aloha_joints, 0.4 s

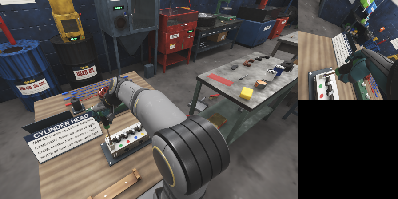R joints 18 -5 14 115 33 45 -61, 451 51 289, 0 -3 -100, 79 61 -2, 40, tips 13 13 104, 21 65 105, 5 66 106. Torso joints 593. Base. Camera 10 113 753, 64 -41 -65, -54 -84 0
[0.318, -0.080, 0.247, 2.011, 0.584, 0.788, -1.058, 0.50, 0.013, 0.013, 0.104, 0.021, 0.065, 0.105, 0.005, 0.066, 0.106, 0.593, 0.000, 0.000, 0.000]

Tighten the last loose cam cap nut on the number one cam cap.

[0.256, 0.277, 0.256, 1.488, 0.402, 1.462, -1.782, 0.50, 0.013, 0.013, 0.104, 0.020, 0.066, 0.105, 0.006, 0.067, 0.105, 0.593, 0.000, 0.000, 0.000]
